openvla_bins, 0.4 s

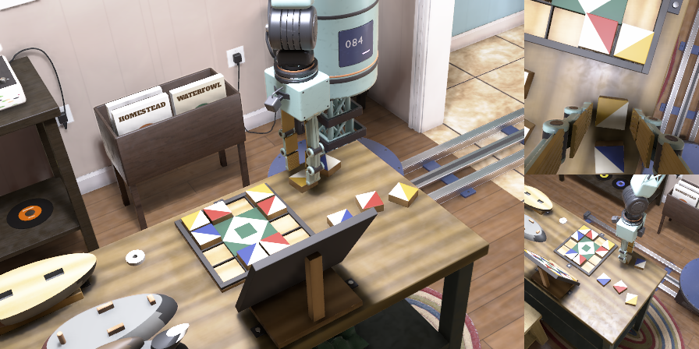R 91 -19 1470, 9 79 61, -59 -45 67, 60. Camera 944, -9 -79 -61

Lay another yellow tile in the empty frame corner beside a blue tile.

129 137 135 128 126 127 62
